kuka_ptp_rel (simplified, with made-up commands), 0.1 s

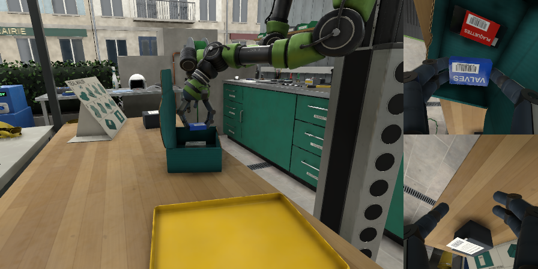R joints 4 4 85 -42 -100 -64, 486 -336 123, 14 -12 -98, 50 87 -4, 65, tips 0 -42 146, 12 41 147, -12 40 146. L joints -39 3 87 -33 -64 -121, 471 -22 118, 2 -2 -100, 98 21 2, 54, tips 0 35 145, 12 -37 147, -12 -37 147. Torso joints 808. Base. Camera 491 754 316, -5 -96 -29, -100 5 -2

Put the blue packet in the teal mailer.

R: GRIP(65.3)
L: PTP_REL {A1 -0.01, A2 0.49, A3 -3.15, A4 0.35, A5 3.71, A6 -1.65}
L: GRIP(40.0)
